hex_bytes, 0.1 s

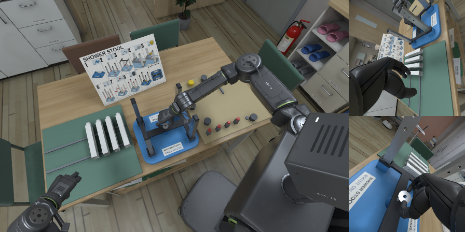R -32 834 388, 0 100 -1, -98 0 -22, 15, tips 14 20 91, 14 57 92, 5 38 53, -9 35 47, -18 35 43. L -357 691 76, -33 94 12, -38 -1 -92, 35, tips 13 -16 105, 20 -63 106, 5 -63 106, -8 -34 56, -18 -33 50. Base. Camera 1683, 2 88 47, 100 -2 0

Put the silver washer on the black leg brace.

80180281D800815800FFF80080080080080080080080080080080080080080080080080080080080080091E800800800800800800800800800800800800800800800800800800
